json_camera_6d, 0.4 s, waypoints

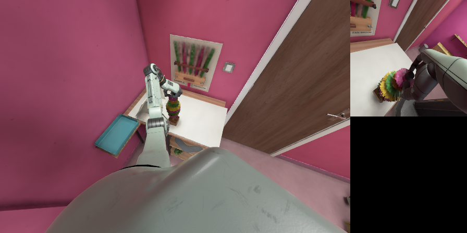R -15 -147 878, 0 57 82, 100 1 -1, 21, tips 23 28 129, 23 83 131, 8 53 81, -13 49 74. Base. Head -49 55. Camera 997, 0 -57 -82
{"arm": {"position": [-0.015, -0.147, 0.878], "rotation": [0.019, -0.821, 0.571, 1.000, 0.014, -0.012], "gripper": 0.021, "thumb": [0.023, 0.028, 0.129], "index": [0.023, 0.083, 0.131], "middle": [0.008, 0.053, 0.081], "ring": [-0.013, 0.049, 0.074]}, "base": [0.000, 0.000, 0.000], "head": [-0.855, 0.961]}

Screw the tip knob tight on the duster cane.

{"arm": {"position": [-0.014, -0.149, 0.878], "rotation": [-0.287, -0.786, 0.547, 0.958, -0.236, 0.163], "gripper": 0.019, "thumb": [0.023, 0.029, 0.129], "index": [0.023, 0.084, 0.131], "middle": [0.008, 0.052, 0.089], "ring": [-0.013, 0.048, 0.080]}, "base": [0.000, 0.000, 0.000], "head": [-0.855, 0.961]}
